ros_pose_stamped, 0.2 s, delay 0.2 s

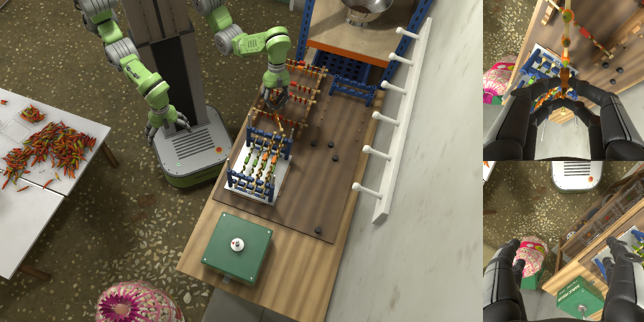R 441 -127 255, 0 0 -100, 0 100 0, 126, tips 18 -74 147, 18 74 147, -18 74 147, -18 -74 147. L 472 280 248, 30 -9 -95, 18 98 -4, 8, tips 19 13 146, 18 -11 145, -18 -6 143, -18 5 144. Base. Camera 1180 -143 1373, -42 17 -89, 38 92 -1
right_pose: {position: {x: 0.4409, y: -0.1269, z: 0.2551}, orientation: {x: 0.000, y: -1.000, z: 0.001, w: 0.001}}
right_gripper: {position: 0.1261}
right_thumb: {thumb_x: 0.0184, thumb_y: -0.0738, thumb_z: 0.1467}
right_index: {index_x: 0.0184, index_y: 0.0736, index_z: 0.1467}
right_middle: {middle_x: -0.0184, middle_y: 0.0736, middle_z: 0.1467}
right_ring: {ring_x: -0.0184, ring_y: -0.0737, ring_z: 0.1467}
left_pose: {position: {x: 0.4715, y: 0.2796, z: 0.2484}, orientation: {x: 0.086, y: 0.983, z: -0.034, w: 0.158}}
left_gripper: {position: 0.0084}
left_thumb: {thumb_x: 0.0185, thumb_y: 0.0134, thumb_z: 0.1461}
left_index: {index_x: 0.0184, index_y: -0.0110, index_z: 0.1454}
left_middle: {middle_x: -0.0184, middle_y: -0.0057, middle_z: 0.1433}
left_ring: {ring_x: -0.0184, ring_y: 0.0055, ring_z: 0.1436}
base: {forward: 0.0000, left: 0.0000, turn_left: 0.000}

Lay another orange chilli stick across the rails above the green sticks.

right_pose: {position: {x: 0.4409, y: -0.1267, z: 0.2552}, orientation: {x: 0.000, y: -1.000, z: 0.001, w: 0.000}}
left_pose: {position: {x: 0.5507, y: 0.1964, z: 0.2511}, orientation: {x: 0.252, y: 0.954, z: -0.058, w: 0.154}}
left_gripper: {position: 0.0000}
left_thumb: {thumb_x: 0.0185, thumb_y: 0.0006, thumb_z: 0.1402}
left_index: {index_x: 0.0194, index_y: 0.0064, index_z: 0.1375}
left_middle: {middle_x: -0.0184, middle_y: 0.0048, middle_z: 0.1378}
left_ring: {ring_x: -0.0184, ring_y: -0.0061, ring_z: 0.1378}
base: {forward: 0.0000, left: -0.0002, turn_left: 0.000}
